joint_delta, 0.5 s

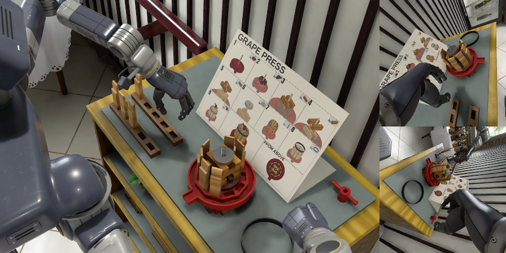R joints 87 84 -71 72 124 -87 -115, 466 -459 238, 57 1 -82, -3 100 0, 29, tips 15 16 125, 15 77 125, 6 43 74, -10 41 66, -21 39 60. L joints 40 98 -87 111 81 -55 28, 441 28 203, 2 -1 -100, -66 75 -2, 34, tips 15 -22 124, 24 -71 125, 6 -71 125, -10 -41 64, -22 -40 58. Torso joints 601. Base. Camera -27 -725 1143, 38 55 -75, 82 -57 0

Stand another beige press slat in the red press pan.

R500500500500499500500501t500500500i500499500m500500499r500500499l500500500 L664497530624423429675501t500500500i500500500m500500500r500500502l501501502 B500500500
